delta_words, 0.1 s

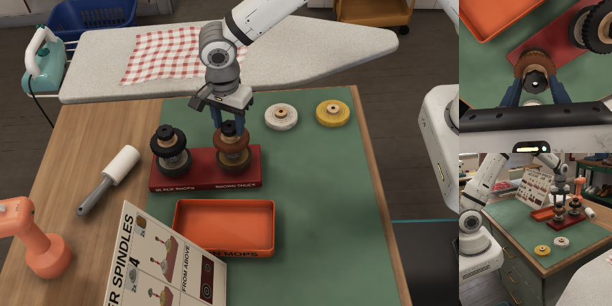R -78 731 700, -1 100 1, -87 -1 49, 47. Base. Camera 903, -8 76 65, 99 10 0

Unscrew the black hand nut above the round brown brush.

R up 1 cw 29 B500500500
